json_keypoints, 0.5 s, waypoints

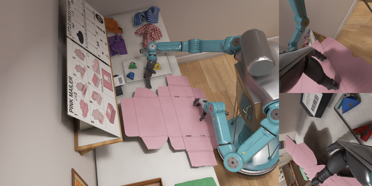R 644 -266 885, -5 99 12, 41 13 -90, 96, tips 15 -12 123, 21 106 124, 4 106 125. L 410 -30 788, 35 -2 -94, 2 100 -2, 88, tips 15 5 124, 21 -96 127, 4 -99 125. Base. Camera 733 795 2213, 0 -59 -80, -98 16 -12
{"right": {"points": [649.4, -384.6, 870.5, 619.7, -272.9, 936.9, 667.3, -258.2, 832.2], "thumb": [15.1, -12.2, 123.0], "index": [21.2, 106.0, 124.1], "middle": [4.2, 106.3, 125.4]}, "left": {"points": [367.3, -27.8, 900.0, 410.6, 23.7, 786.9, 408.9, -84.1, 788.6], "thumb": [14.8, 5.1, 124.3], "index": [20.9, -96.1, 127.0], "middle": [3.6, -99.3, 124.9]}, "base": [0.0, 0.0, 0.000]}

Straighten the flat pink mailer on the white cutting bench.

{"right": {"points": [650.1, -384.1, 862.0, 620.5, -272.2, 928.1, 668.1, -257.8, 823.3], "thumb": [15.0, -12.0, 123.1], "index": [21.2, 105.6, 124.3], "middle": [4.1, 106.3, 125.1]}, "left": {"points": [367.9, -27.9, 894.4, 411.5, 18.4, 781.9, 410.8, -77.2, 783.0], "thumb": [15.4, -3.9, 126.1], "index": [20.7, -95.4, 127.2], "middle": [3.7, -95.0, 125.7]}}
